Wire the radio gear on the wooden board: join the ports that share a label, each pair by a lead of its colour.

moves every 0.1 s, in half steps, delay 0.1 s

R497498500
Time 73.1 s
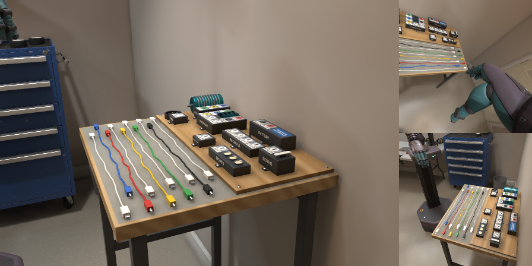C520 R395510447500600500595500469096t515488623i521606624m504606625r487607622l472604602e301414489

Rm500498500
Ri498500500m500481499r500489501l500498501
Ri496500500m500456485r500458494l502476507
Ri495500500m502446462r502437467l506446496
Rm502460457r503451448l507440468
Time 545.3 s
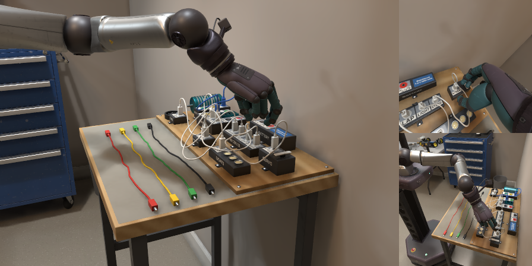C520 R532555444516594529590498456027t515526624i524568625m507568625r490540566l479539559e428516492

R490482507469466514500e504504496
R488482507471468512500
R490486505478476507500
hold
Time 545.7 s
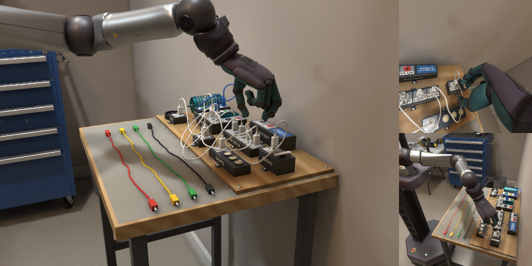C520 R530553445504599514596500473027t515526624i524568625m507568625r490540566l479539559e429516491

hold
hold
hold
hold
Rt500496501i500506501m499496498
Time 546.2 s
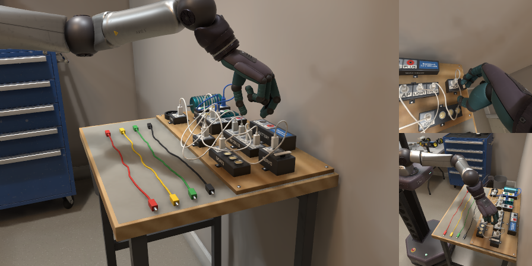C520 R530552445502600508598500479027t515526624i524568625m507568625r490540566l479539559e429516491

Rt500485502i498518502m498483486
Rt500472501i496530501m499477468
Rt500469498i495530497m500482458
Rt500477497i494519496m501493467
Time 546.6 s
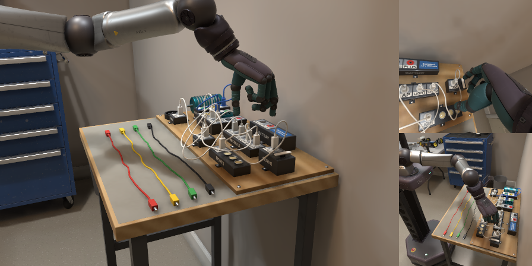C520 R530552445502600509598500479057t515499626i520598626m505544592r490540566l479539559e429516491

Ri495507497m501498485
Rm501500495
Ri499503499m500501497
hold
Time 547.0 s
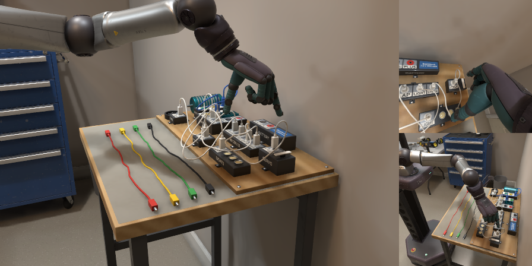C520 R530552445502600509598500479070t515488623i515602625m506543576r490540566l479539559e429516491

Rm500500499
hold
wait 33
R514494507
R531490516498498500500
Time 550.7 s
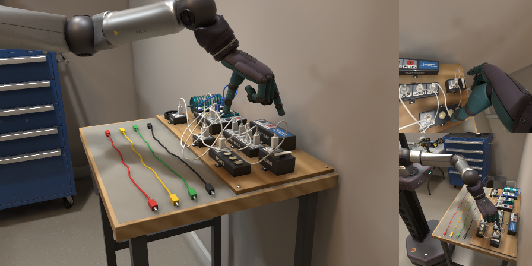C520 R530552445502600509598500479072t515488623i515606624m506543575r490540566l479539559e429516491

R539490522490490501500
R535494520480480503500e513506485
R525500516472470504500e511516485
R519504513468466502500e507522488
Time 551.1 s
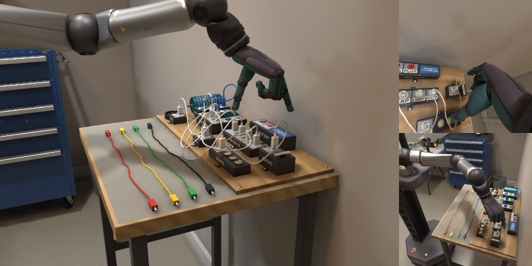C520 R535551448500600502599500486072t515488623i515606624m506543575r490540566l479539559e431515489

R515508509466464500500e502526492
R512508507466464498500
R508510505466464498500
R508512505466464496500t500510502i500495502
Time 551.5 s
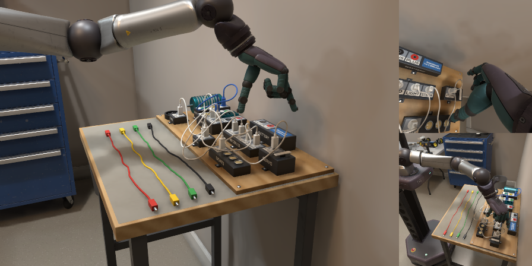C520 R538552449501599483600500506072t515488623i515606624m506543575r490540566l479539559e431519488

R506514506468464494500t500517502i500489502
R504518504467464492500t500516501i500489501e486542499
R504520500467464490500t500511500i500488500
R504524498469466490500t500511500i500490500
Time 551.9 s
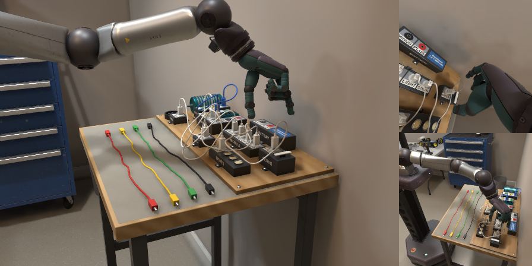C520 R540554450509594466597500526049t515505625i515594626m506543575r490540566l479539559e429523488

R504532496478476493500t500514500i500488500
R504536492t500513500i500489500
R504528492t500510500i500489500
Rt500508500i500488500
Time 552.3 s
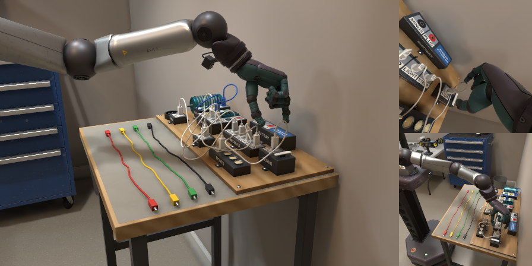C520 R541559449518588456592500538027t515519625i515579626m506543575r490540566l479539559e427530488

Rt500508500i500488500
Rt501509498i501489498m500500499r500500499
Rt500503500i500496500m500501500
Rt501512497i501487497m500500499l500500499
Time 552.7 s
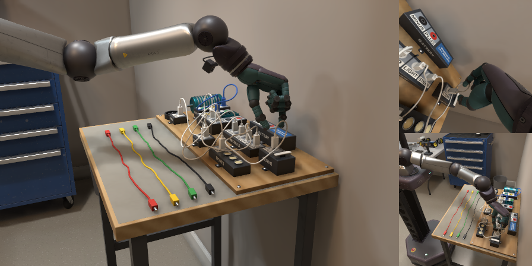C520 R541561448518588456592500538009t515530624i516565625m506543574r490540566l479539559e427531487

R500504496t500501500i500499500m499500500l500501500
R502512492502498498500t501510497i501490497m500500498r500501498l500501499
R503520490t499494502i499506502m500500501r500500501l500500501
R503524488r500500501e503518488
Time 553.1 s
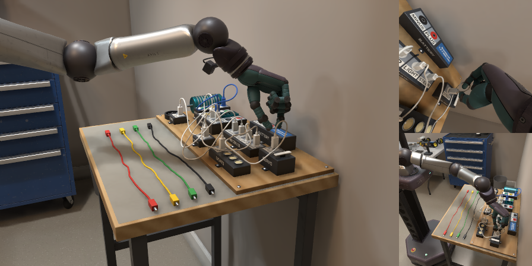C520 R541562448518588457592500539000t516537622i516557623m506544573r490540565l478540559e427531487

R503520490t499493502m500500501
hold
hold
hold
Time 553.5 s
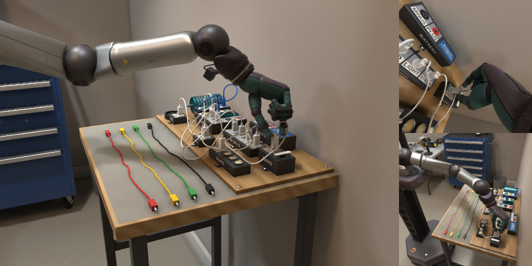C520 R542565447519588457592499539009t515529625i515564626m506544574r490540566l478539560e427533486

Rt500507500i500494500
hold
Rt500506500i501493500
Rt500506500i501493500
Rt500505500i501493500
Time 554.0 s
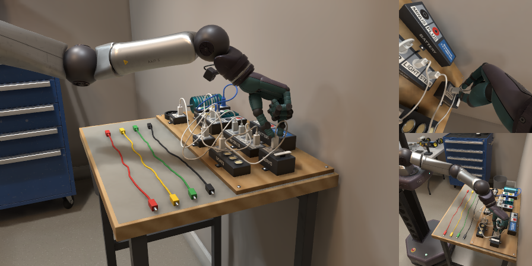C520 R542565447519588457592499539000t515536625i516558626m506544574r490540566l478539560e427533486

Rt500506499i500497499
Rt501508497i502490497
Rt502520493i504480492m500500497r500500498l501500498
Rt503524491i505476490r500500497
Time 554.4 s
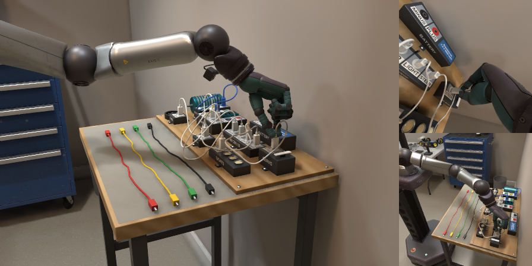C520 R542565447519588457592499539000t515538625i516553626m506544574r490540566l478539560e427533486

Rt502518494i503484494m500500497r500500497l501501497
R498502496t502522492i503482492m500500497r500500497
R496504496t503525491i504479491m500500497r500500497l501500498
R496508496502500498500t503528489i504476488m500500497r500500497l500500498
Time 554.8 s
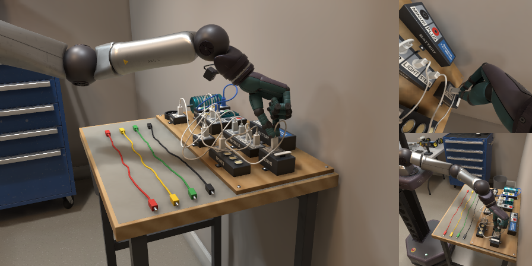C520 R542565447519588457592499539000t515537625i518551626m506544570r490540562l479540556e427533486

R496510496t503530488i504473487m500500497r500500497l500500498
R498508496502500498500t504532486i506471485m500500497l500500498
Rt505533485i506469484m500500497r500501497l500501498
R498508496m500500497l500501498
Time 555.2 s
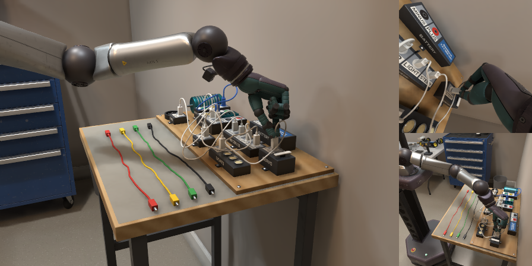C520 R542565447520588458592497539000t513538625i517551626m506544566r490540559l479540554e426534486

Rm500501498l500501498
hold
R498510498500500500500m500501499r499501499l500501499
R498512500
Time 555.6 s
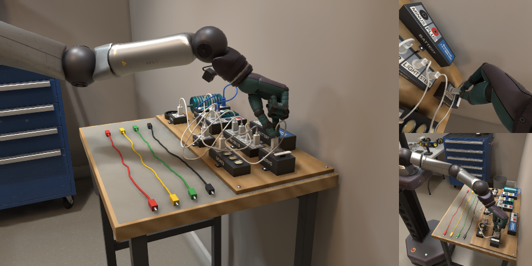C520 R542565447521588458592497539000t513538625i517551625m506545563r490541557l478541551e426534486

R496514500502496498500
R496518498502490498500t506533485r500502499e494504502
R494520494502492496500e494500506
R494522492502500498500e493492510
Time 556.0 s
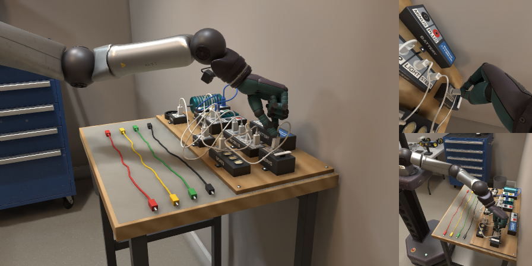C520 R542565448524588459591495541000t510541624i517550625m506545563r490543556l478542551e426534486

R494522492502506498500e493492510
Re496498504
hold
R494520492500502504500
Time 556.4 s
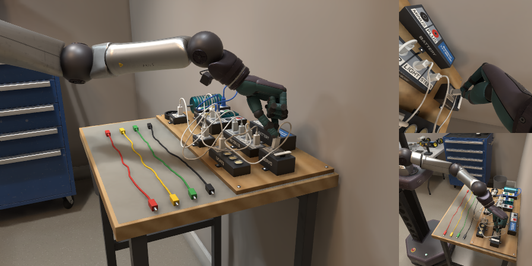C520 R542566448526588459591491540000t509541624i517550625m506545563r490543556l478542551e425533488

hold
hold
R492520493
R490520493
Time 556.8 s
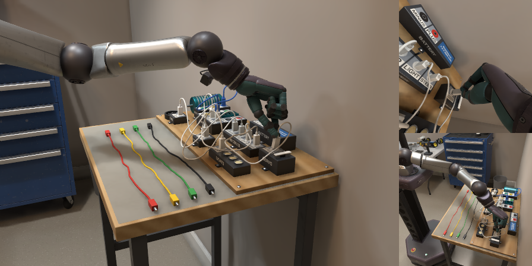C520 R542566448526588459592491539000t509542624i517550625m506545563r490543556l478542551e424532489

R488520493
R488522493
R489522491500496504500
R489522491500494504500
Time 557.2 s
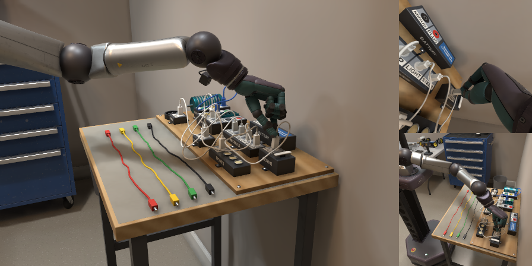C520 R541566448526588459592491539000t510542624i517551625m506545563r490543556l478542551e424533489

R491522491500498504500
R493524490500502504500
hold
R493524490500504506500
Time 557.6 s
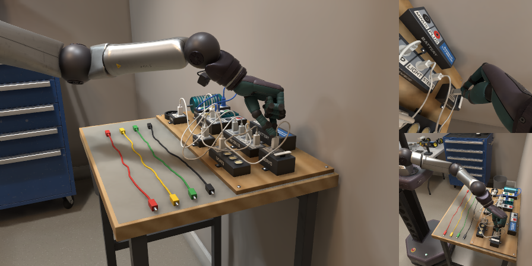C520 R541566448527587460591490540000t510542624i517552626m506545563r490543556l478542551e423533489

hold
hold
hold
hold
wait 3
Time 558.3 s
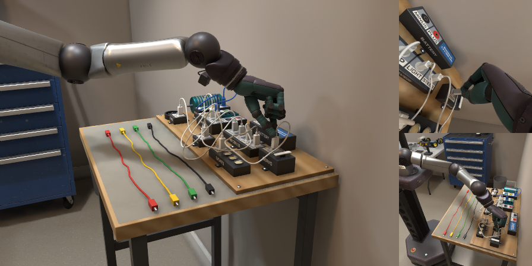C520 R541566448526588460592490539000t510543624i517552626m506545563r490543556l478542551e423533489

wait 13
R493524488
hold
R491524489500494506500
R491524487500492504500
R491526489500502504500
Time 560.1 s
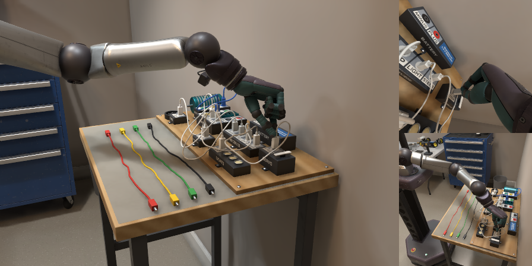C520 R541566448527588460591490540000t510543624i516552626m506545563r490543556l478542551e423533489

R493528488500514502500
R493530488500512504500
R491532487500502504500e498500502
R491530487500496504500
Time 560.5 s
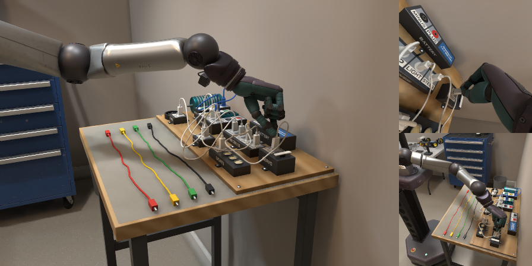C520 R541566448526588459592489537000t512546623i516553626m506545563r490543556l478542551e423533490

hold
R495526490
hold
hold
R496516492500500504500
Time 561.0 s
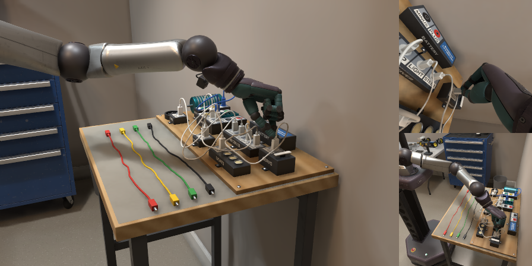C520 R540566448528587460591488539000t512546623i516554626m506545563r490543556l478542551e422532490

R498510494500500502500t507525488
R498506496502500500500t506516493i505476489m500499503r500499502l500499501
R498502496t504499499i501494497m500498507r500498506l501499503
R498498496t503487501i499508499m500499507r500499506l501497506
R496494496500500500500t503486501i499509499m500500506r500498507l501498507
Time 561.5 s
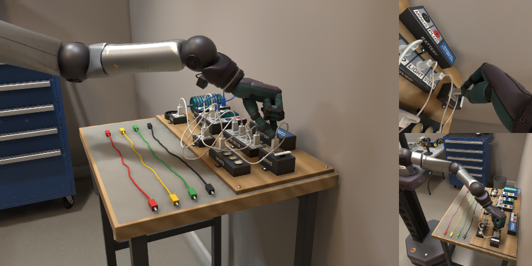C520 R541566448529587460591488539000t512545623i516554626m506544566r490542558l478541552e422532491

R492482504t502485502i499510500m500500505r500499505
R487466517t501492501r500499503
R474440528t500499500i500502500e479478523
R458424527498500500500m500500501r500500501e470474532
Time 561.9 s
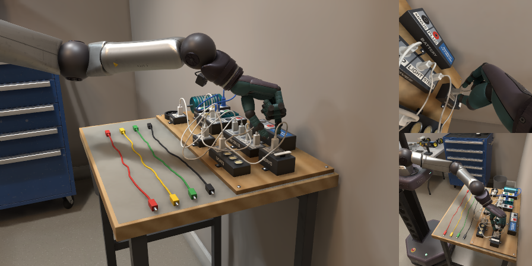C520 R540564449529587460591488539009t515529625i515563625m506543574r490540565l479539559e421531492

R434426504494500500500e456486535
R410446475488502501500e444504534
R393468450486502499500e436504534
R386484437482504499500e432496536
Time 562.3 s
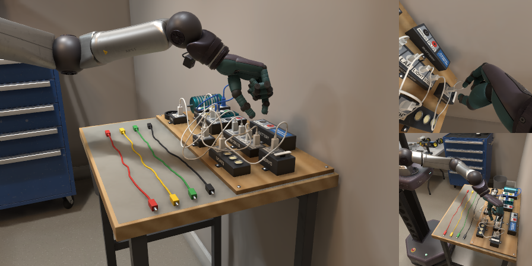C520 R531553451529586458591489539008t515531624i516563625m506543574r490540566l479539559e415528497

R385498429482504499500e432482538
R387510425480504501500e434474538
R389522423478504501500e436478532
R393530422478504501500e442476528
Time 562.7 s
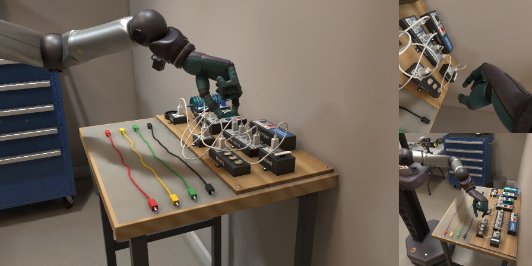C520 R513551440529581449592491538008t515531624i516563625m506543574r490540566l479539559e404527503

R399544420478504499500e449476523
R405556420480502499500e461478518
R417572421482502501500e479488509
R431582424482502501500e490502503
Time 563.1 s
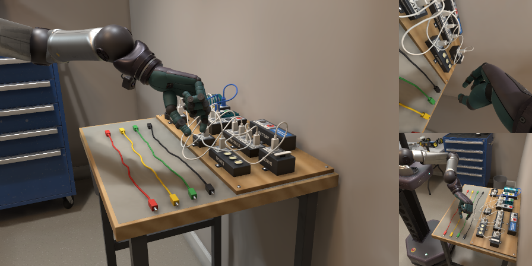C520 R494559426528574439592496538008t515531624i516563625m506543574r490540566l479539559e394523508

R452584437486502501500e502512496
R469578450490502501500e512510493
R484564465494502500500e518504493
R493552476e522496495
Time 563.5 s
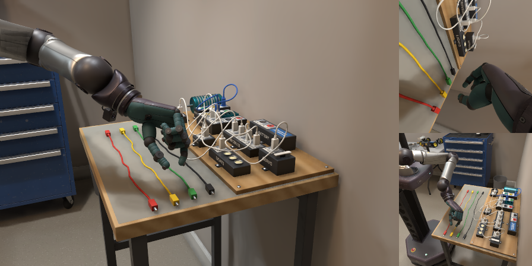C520 R487570417528569433593499537008t515531624i516563625m506543574r490540566l479539559e394525507

R497532486e516496497
R500516492e512496497
hold
hold
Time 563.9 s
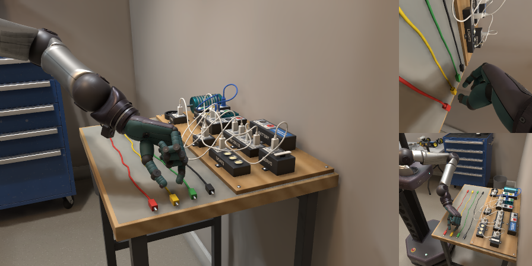C520 R486577414527568432593499537008t515531624i516563625m506543574r490540566l479539559e397525506

hold
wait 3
R500498498e502502502
Re504502504
Re506504506
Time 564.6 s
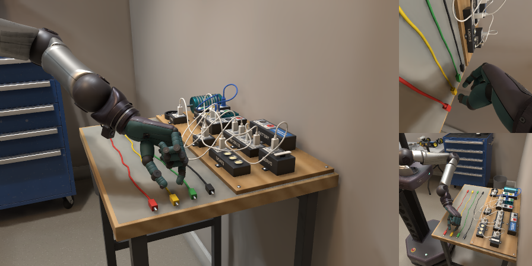C520 R486577414527568432593499537008t515531624i516563625m506543574r490540566l479539559e397524506

Re508504505
Re508504507
Re508504507
Re508504505
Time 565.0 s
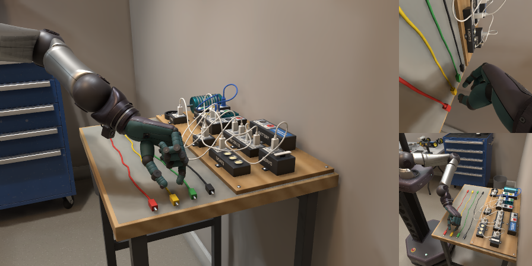C520 R486577414527568432593499537008t515531624i516563625m506543574r490540566l479539559e398525507

Re506504504
R498500496e504504504
hold
hold
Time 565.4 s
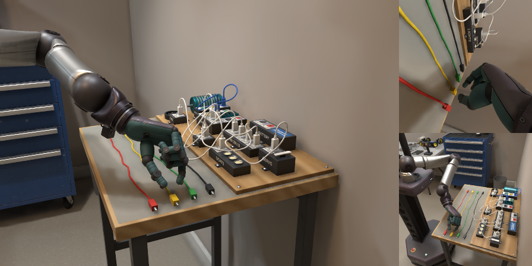C520 R486577414527568432593499537008t515531624i516563625m506543574r490540566l479539559e400526508

hold
hold
R502514494
R505526488500498500500
R505536488
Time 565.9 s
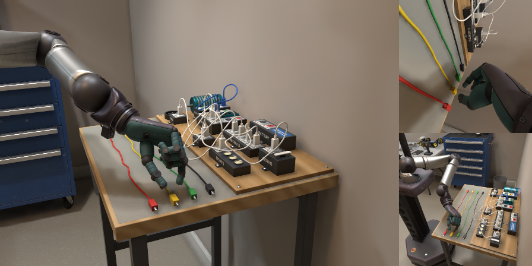C520 R486577414527568432593499537008t515531624i516563625m506543574r490540566l479539559e400526508

R504534492
R500528496500500500500
R498520498
R498512498
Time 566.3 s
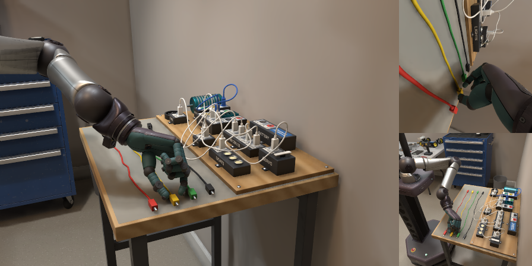C520 R487583413528568432593500538008t515531624i516563625m506543574r490540566l479539559e400533507

hold
Rt500501500
Rt501508498i501494498m500500498r500500499l500500499
Rt502515496i502486496m500500497r500500497l500500498
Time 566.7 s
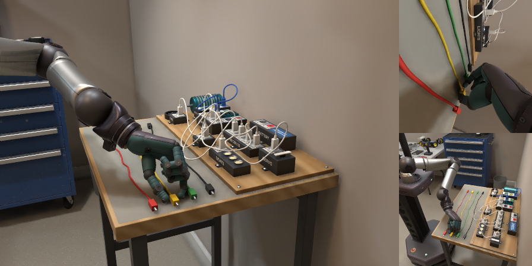C520 R487584413527568432593500537007t515531624i515563625m506543574r490540566l479539559e400534507

Rt503521492i504480492m500500497l501500497
Ri503482493m500500497r500500497
Rt502516494i503482493m500500497r500500497l501501497
Rm500500497r500500497
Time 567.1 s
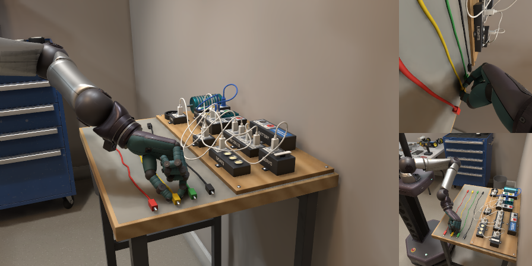C520 R487584413528568432593499537000t515538622i516560624m506544570r490540563l479539556e400534507

Ri503481493m500500497r500500497l500500498
Rt502516494m500500497r500501497l500500498
hold
R498494498m500500497r500501498l500501498
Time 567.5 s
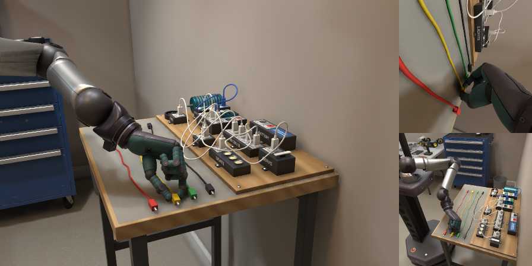C520 R487584413528568432593499537000t515538623i516559624m507544566r490541559l479540553e400534507

R498480502
R497460516504502502500t502517493m500501497r500501498
R496438538510506505500t501511496i502488496l500501499e495378518
R494428564518512507500t501505498i501494498
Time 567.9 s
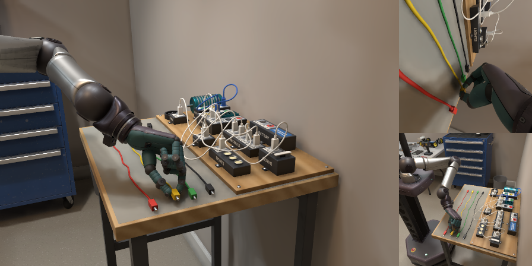C520 R487581414527569433593500537000t515537623i516559624m507545563r490542557l479541552e400531507

R494424593527518510500r499501499l500501499
R491432609533522510500e457254481
R491438619535524510500t501507498i501493498e451260455
R491446617537524510500e456290435
